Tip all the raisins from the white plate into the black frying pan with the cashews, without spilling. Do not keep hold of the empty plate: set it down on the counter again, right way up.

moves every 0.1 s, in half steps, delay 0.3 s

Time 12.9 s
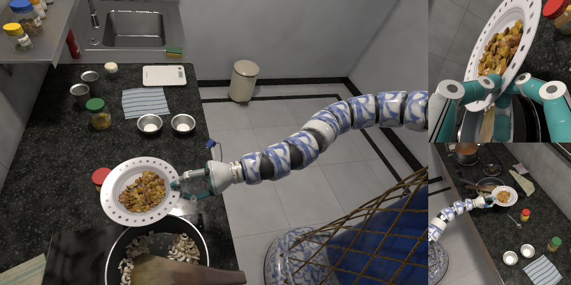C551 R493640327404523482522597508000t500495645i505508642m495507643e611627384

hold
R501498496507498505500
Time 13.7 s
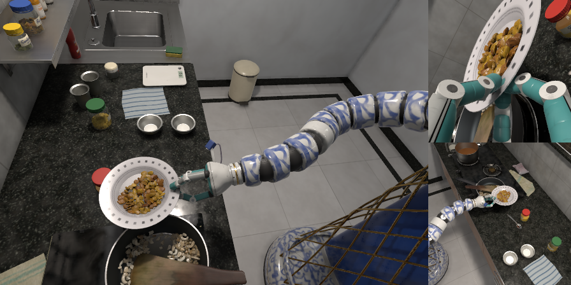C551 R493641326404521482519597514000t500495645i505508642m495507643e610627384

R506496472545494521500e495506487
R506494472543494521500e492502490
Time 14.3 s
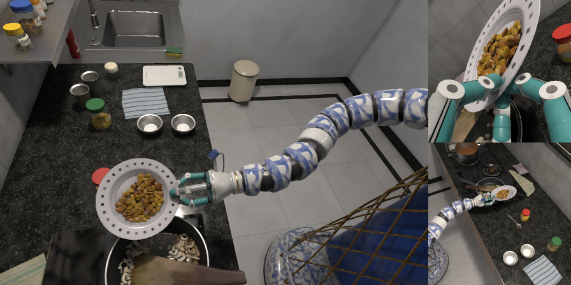C551 R493641322402513483504589545000t500495645i505508642m495507643e609628381

R506480480534496517500e500506492
R508480478535496519500e497500495
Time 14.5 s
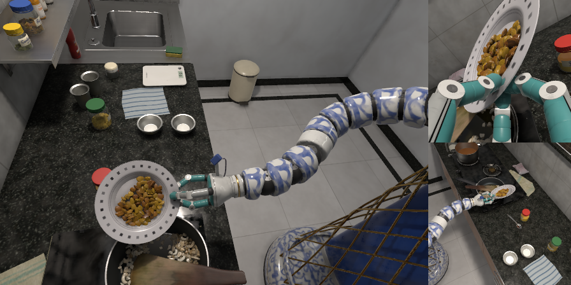C551 R494640320402510483499584555000t500495645i505508642m495507643e608628380

R508482478535496519500e495498497
R508482478535494519500e499506494
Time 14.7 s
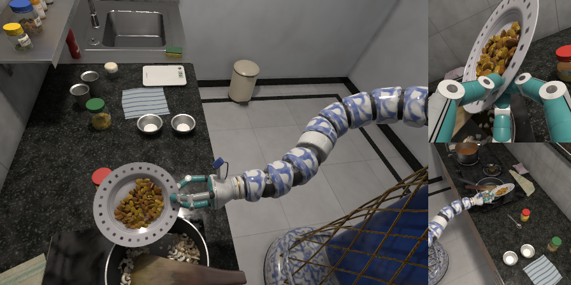C551 R494639318402507482494578562000t500495645i504507642m495507643e608628380

R508482478533494520500e505514493
R509484478533494520500e503512493
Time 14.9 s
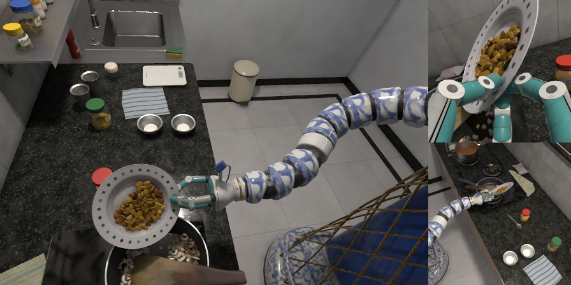C551 R494637317402505481490571569000t500495645i504507642m495507643e607628379

R511484475533496520500e499504496
R513484473533496520500
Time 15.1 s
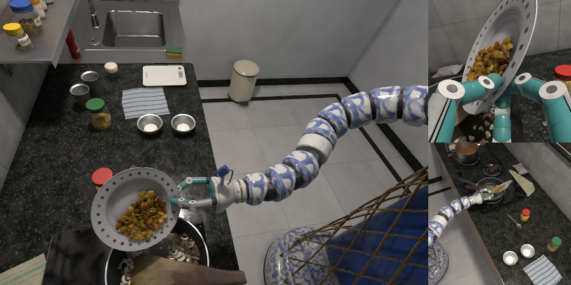C551 R495636315402502480486564576000t500495645i504507642m495507643e607628379

R513484473533494522500
R513484473533494522500e496502499
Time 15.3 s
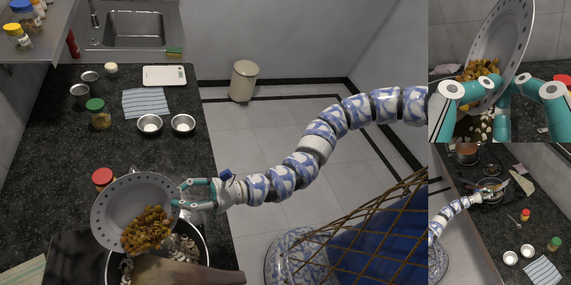C551 R495635314402499479482556581000t500495645i505507642m495507643e607629378

R513486475533494522500e501512496
R515488474531496520500e503512495
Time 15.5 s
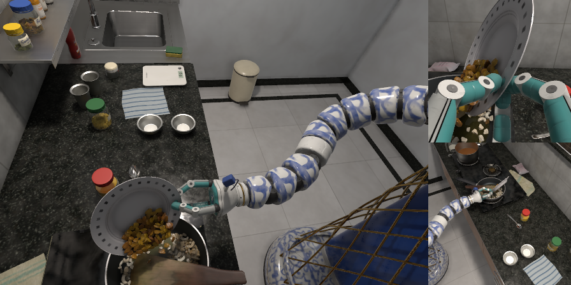C551 R496634312403496477478547586000t500495645i505507642m495507643e607629378

R515488474531496522500e498504498
R515490474531496522500m528479471e494498501
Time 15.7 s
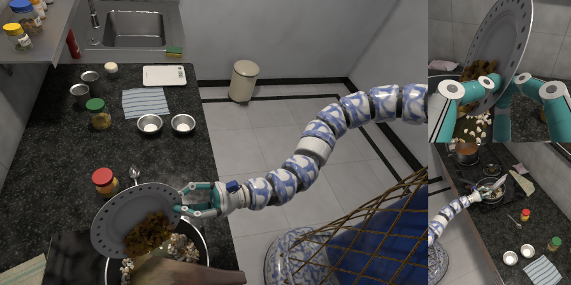C551 R496633309403492475474537589000t500495645i505507642m495507643e606629378

R515490474533494522500e498504500
R515494476533496522500e504512499
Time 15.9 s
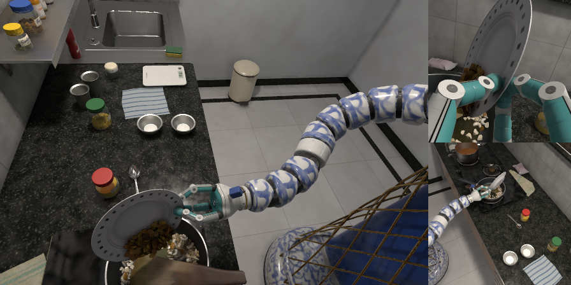C551 R497632307404490473471528592000t500495645i503507642m496507643e606630378

R517494476533496522500e504512499
R517496474531494522500
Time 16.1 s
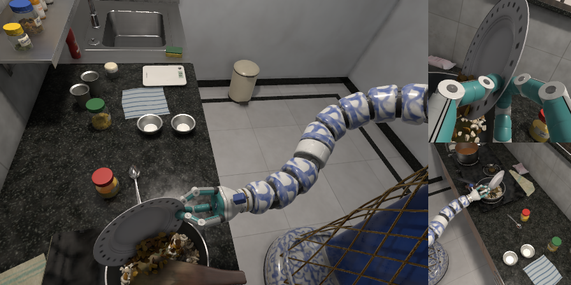C551 R498631305405487471469518593000t500495645i503507642m496507643e606630377

R515498476531494522500
R515500476531494522500
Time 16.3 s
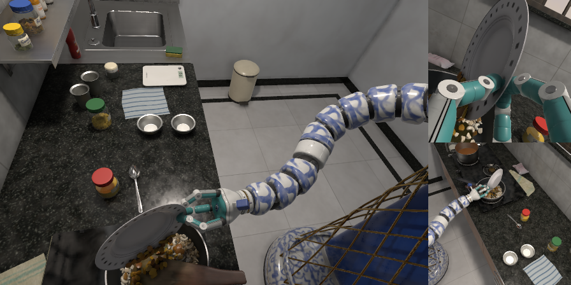C551 R499630304407484468467507594000t500494645i504507642m495507643e606630377

R516500478531494522500e495502503
R516502478531496522500e500510500
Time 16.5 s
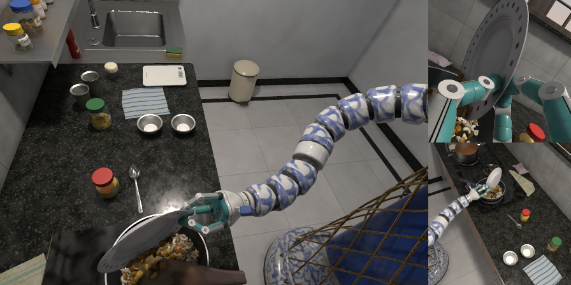C551 R500630302408482466466497594000t500495645i503507642m496507643e606631377

R512502481529496522500e500510502
R509504486522496516500
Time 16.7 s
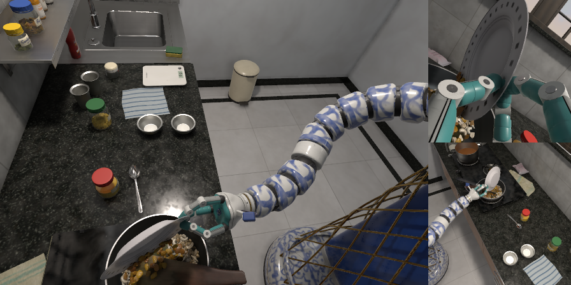C551 R501630300410480462464487592000t500494645i504507642m496507643e605630378

R507502492512498510500
R505498495
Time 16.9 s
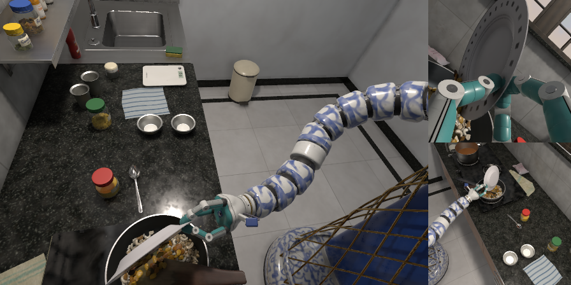C551 R503630298411478459464477590000t500494645i504507642m495507643e605631378

hold
hold
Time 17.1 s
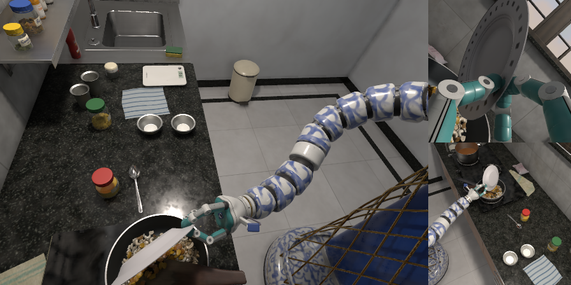C551 R503631297413476457465468588000t500495645i503507642m496507643e605632378

hold
hold
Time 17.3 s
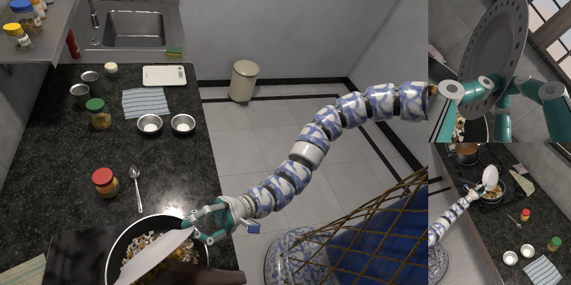C551 R504631297414476456465466587000t500494645i504507642m496507643e604632378

hold
R503498497
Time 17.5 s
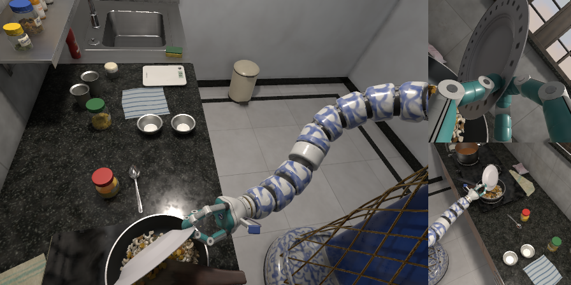C551 R504631296414476456465466587000t500495645i503507642m496507643e604632378

R506498499
hold
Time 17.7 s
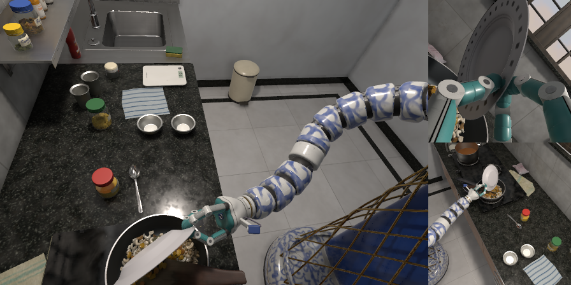C551 R504631296414476456465466587000t500494645i504507642m496507643e604632378

hold
hold
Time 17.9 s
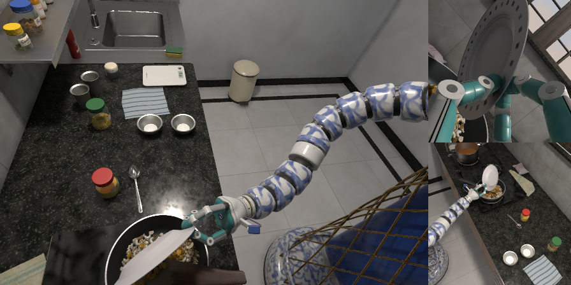C551 R504631296414476456465466587000t500494645i504507642m495507643e604632378

hold
hold
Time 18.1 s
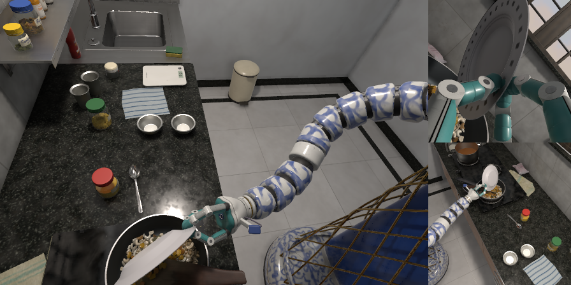C551 R504631296414476456465466587000t500495645i503507642m496507643e605632378

hold
hold
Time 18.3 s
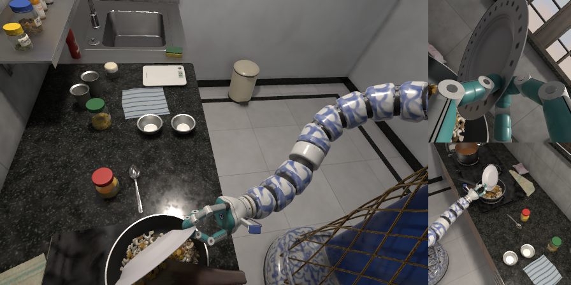C551 R504631297414476456465466587000t500494645i504507642m496507643e605632378

hold
hold
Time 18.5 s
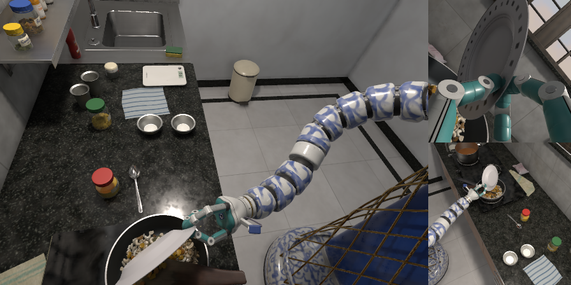C551 R504631297414476456465466587000t500494645i504507642m495507643e605632378

hold
hold
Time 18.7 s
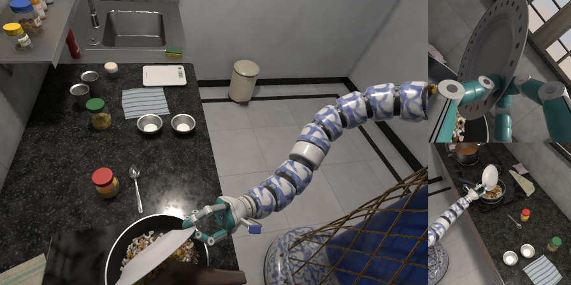C551 R504631297414476456465466587000t500495645i504507642m496507643e605632378

hold
hold
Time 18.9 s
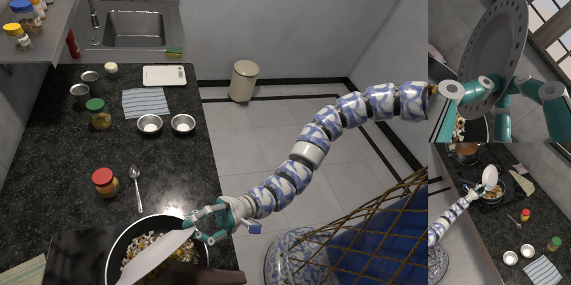C551 R504631297414476456465466587000t500494645i504507642m496507643e605632378

hold
hold
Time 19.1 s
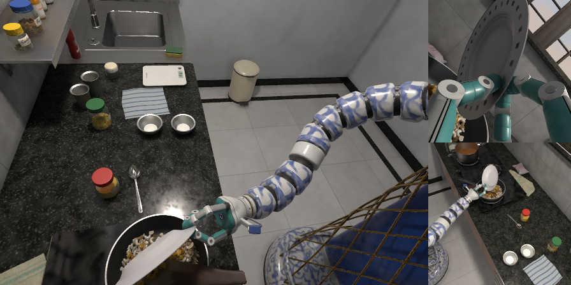C551 R504631297414476456465466587000t500494645i503507642m496507643e605632378

hold
hold
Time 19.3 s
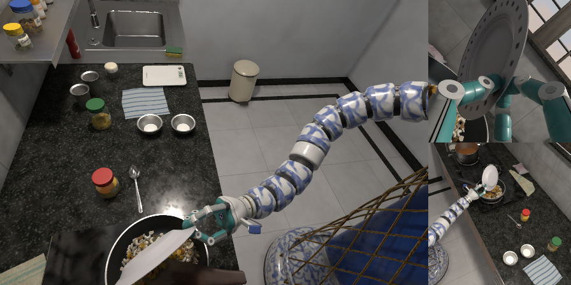C551 R504631297414476456465466587000t500494645i504507642m496507643e605632378

hold
hold
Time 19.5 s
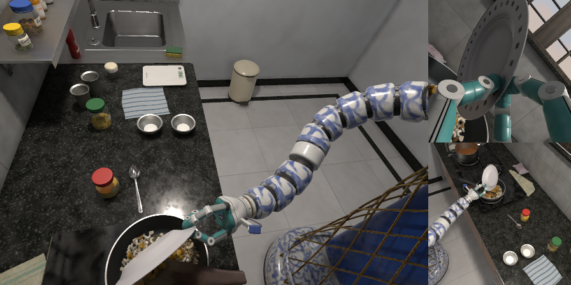C551 R504631297414476456465466587000t500494645i504507642m496507643e605632378

hold
hold
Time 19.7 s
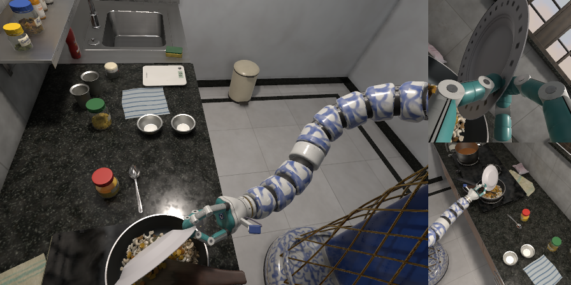C551 R504631297414476456465466587000t500494645i503507642m496507643e605632378

hold
hold
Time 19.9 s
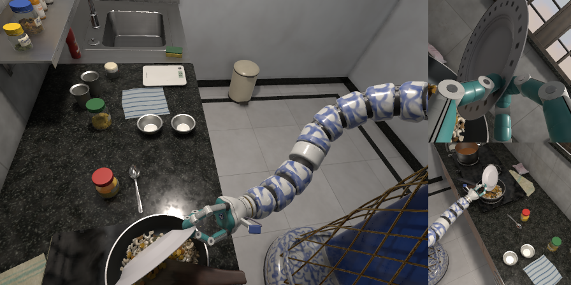C551 R504631297414476456465466587000t500494645i504507642m496507643e605632378

hold
hold
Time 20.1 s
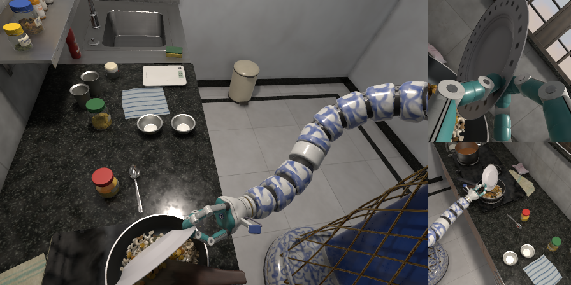C551 R504631297414476456465466587000t500494645i504507642m495507643e605632378

hold
hold
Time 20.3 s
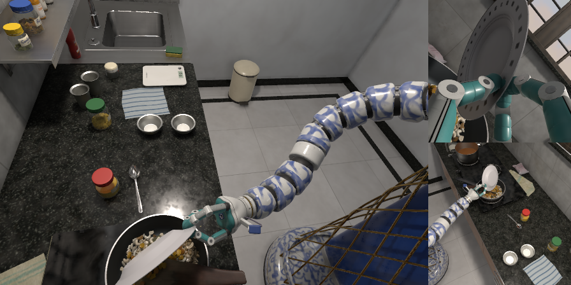C551 R504631297414476456465466587000t500494645i503507642m496507643e605632378

hold
hold
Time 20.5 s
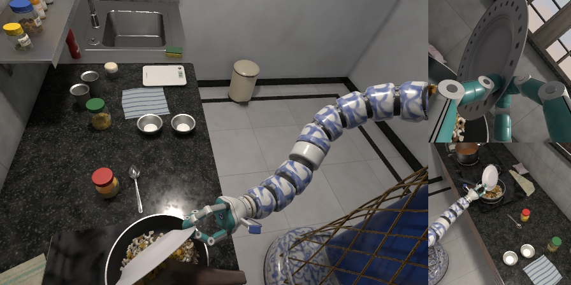C551 R504631297414476456465466587000t500494645i504507642m496507643e605632378

hold
hold
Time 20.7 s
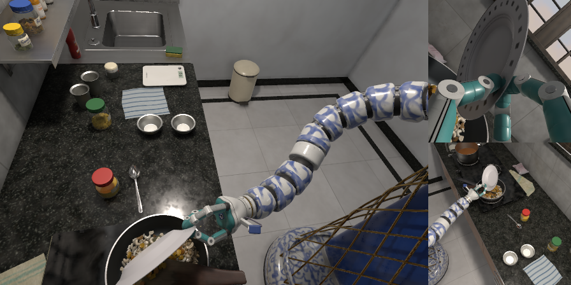C551 R504631297414476456465466587000t500494645i503507642m496507643e605632378

hold
hold
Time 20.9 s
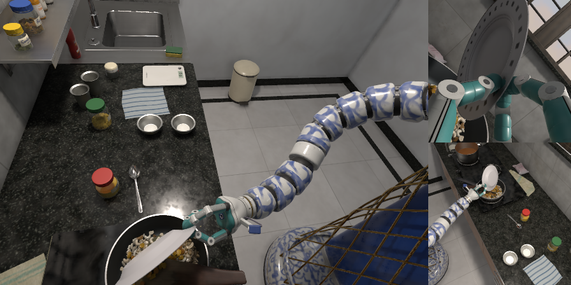C551 R504631297414476456465466587000t500494645i504507642m496507643e605632378

hold
hold
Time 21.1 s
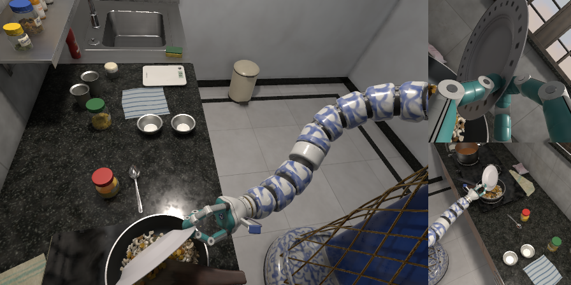C551 R504631297414476456465466587000t500494645i504507642m496507643e605632378

hold
hold
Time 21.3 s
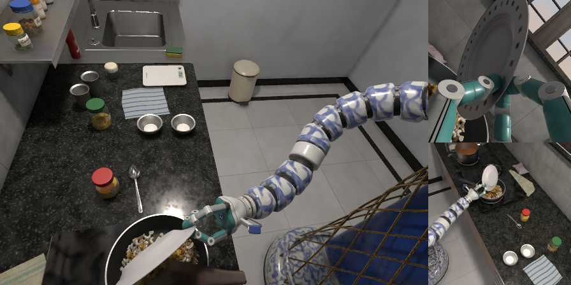C551 R504631297414476456465466587000t500494645i503507642m496507643e605632378

hold
hold
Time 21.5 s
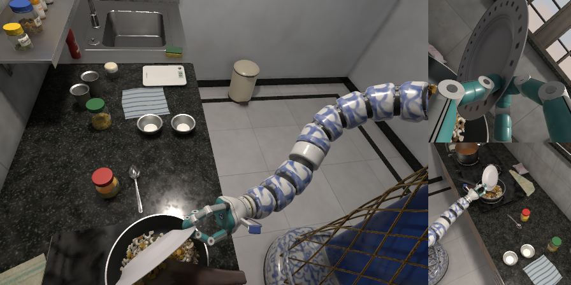C551 R504631297414476456465466587000t500494645i504507642m496507643e605632378

hold
hold
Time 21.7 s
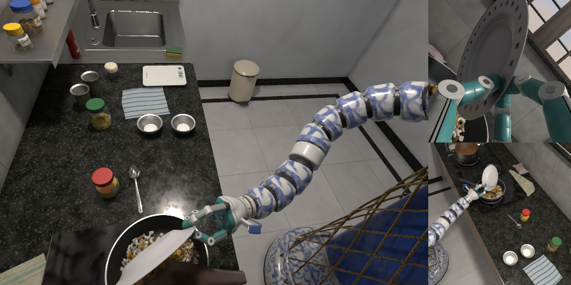C551 R504631297414476456465466587000t500494645i504507642m495507643e605632378

hold
hold
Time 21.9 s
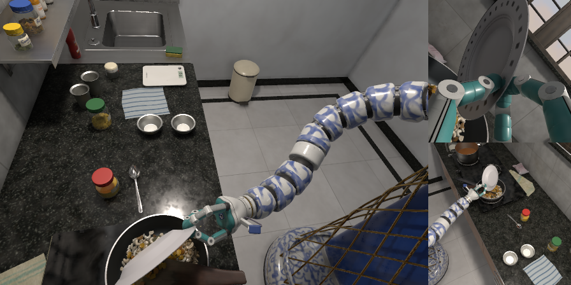C551 R504631297414476456465466587000t500494645i503507642m496507643e605632378

hold
hold
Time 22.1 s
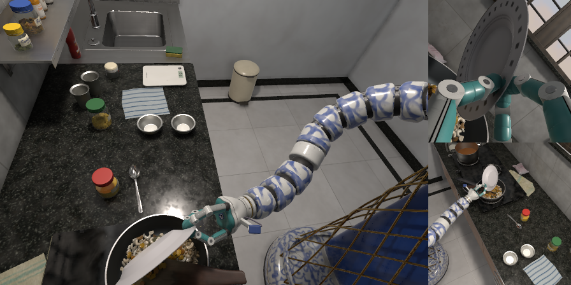C551 R504631297414476456465466587000t500494645i504507642m496507643e605632378

hold
hold
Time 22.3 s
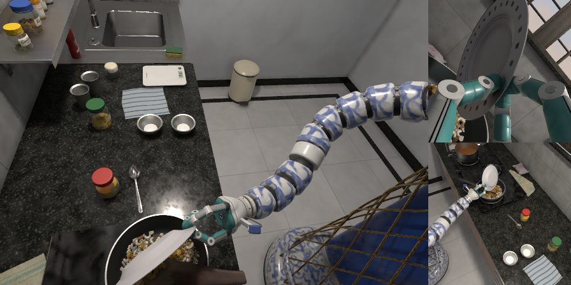C551 R504631297414476456465466587000t500494645i504507642m495507643e605632378

hold
hold
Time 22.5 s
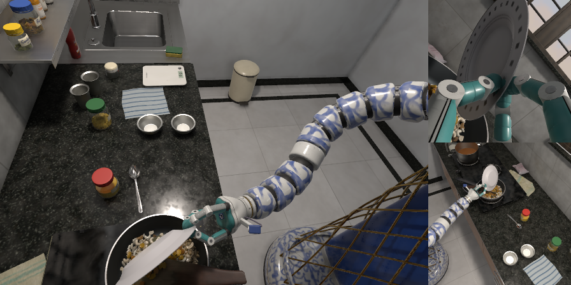C551 R504631297414476456465466587000t500494645i504507642m496507643e605632378

hold
hold
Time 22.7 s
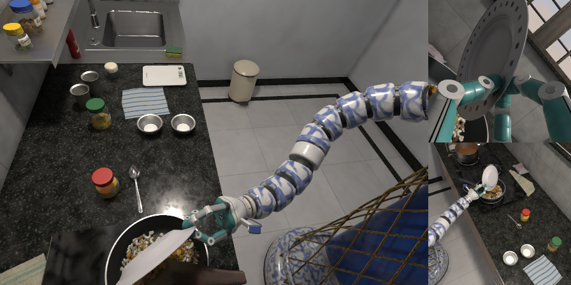C551 R504631297414476456465466587000t500494645i504507642m496507643e605632378

hold
hold
